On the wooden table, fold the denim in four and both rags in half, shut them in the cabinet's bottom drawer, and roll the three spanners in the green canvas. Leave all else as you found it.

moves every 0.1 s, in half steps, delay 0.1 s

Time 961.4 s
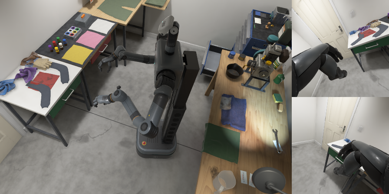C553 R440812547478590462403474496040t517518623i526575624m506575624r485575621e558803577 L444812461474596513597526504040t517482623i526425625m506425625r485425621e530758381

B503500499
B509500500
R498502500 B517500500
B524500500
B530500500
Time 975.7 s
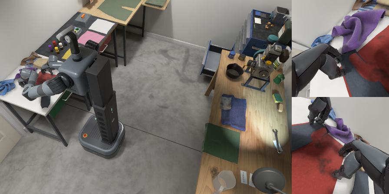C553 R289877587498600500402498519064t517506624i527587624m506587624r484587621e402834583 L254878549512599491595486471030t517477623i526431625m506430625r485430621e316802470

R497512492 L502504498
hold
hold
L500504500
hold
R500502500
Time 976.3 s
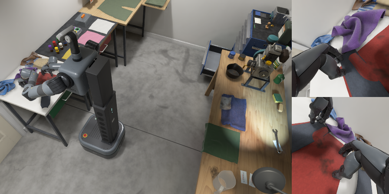C553 R288879586497600500402497519064t516506623i527587624m506587624r484587621e402834582 L254878549512599491595486471030t517477623i526430625m506430625r485430621e316802470

R500504500
R500506500
R500508500
R500510500 Li500499500
Rt501500500
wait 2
L500506500
Rm500500501
Rt502500501 L500504500
Rm500501501
R502512500t502501501
L500506500
R502512500
Rm500501500 L500504500
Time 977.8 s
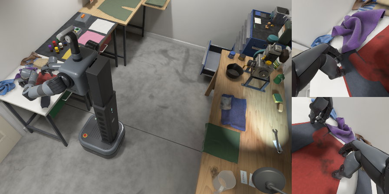C553 R288879586498600501402498519065t517506624i527587624m506587625r484587621e402834582 L254878549512599491595486471030t517477623i526430625m506430625r485430621e316802470

hold
Rt502501500 L500506500
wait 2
Rm500501500
Rt501502500i500497501m500498500r500498500
Rt501504500i500496501m500499500r501494500
R500510500t501515499i499491500m500496499
Rt502525498i499486499m500493499r500495500
Rt502532495i499483498m500490499r500496500
R500510502t502527495i499485498m500488499r501493500
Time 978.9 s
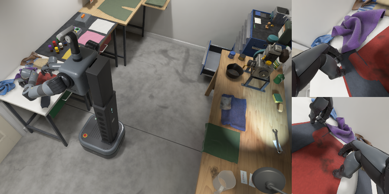C553 R288879586498600500402498519050t517514623i526578625m506584624r484582621e402834582 L254878549512599491595486471030t517477623i526430625m506430625r485430621e316802470

Rt501515496m500490499r501492500
Rt500499500i500499499m500495500r500495500 Li500500501
Rt499485504i501508501m500502501r500501500
R502506500t498477505i501514502m500506502r500505500 L500504498
Rt499480503i501513502m500506502 Li500499500
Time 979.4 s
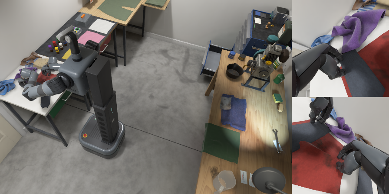C553 R288879586497600501402497519019t518534620i525567623m506573623r485574621e402834582 L254878549512599492595486471030t517477623i526431625m506430625r485430621e316802470

Rt499481502m500506501
Rt499484501i500502500m500504501
Rt499485501m500504501
Rt499495501i500497500m500498501r500497500
R502512502t500505500i500498500m500499500r500495500 Li500499500
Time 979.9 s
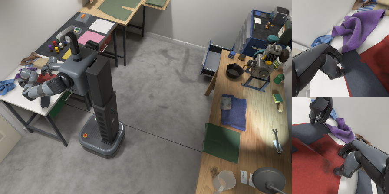C553 R288879586497600500402497519047t517515623i526579625m506580625r485579621e402834582 L254878549512599491595486471030t517477623i526430625m506430625r485430621e316802470

Rt501515498i500495499m500497499
Rt502524496i499491499m500495499
Rt502530493i499487498m500493498
Rt503528491i499485497m500491498r500497500
R502508500t502518494i499488497m500491498r500495500
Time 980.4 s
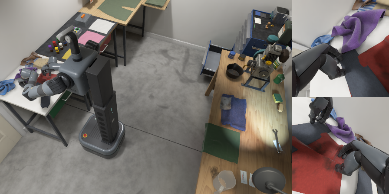C553 R288879586497600500402497519015t518538619i525567623m506574623r485574621e402834582 L254878549512599491595486471030t517477623i526430625m506430625r485430621e316802470

R502508500t500506499i500494499m500493500r501493500
R502508500500500500500t499498502i500498500r501494500
Rt499494503i500499500m500497501r500495500
R502512500t499492504i500500501m500498501r500496500
Rt499492504i500502501 L500506500
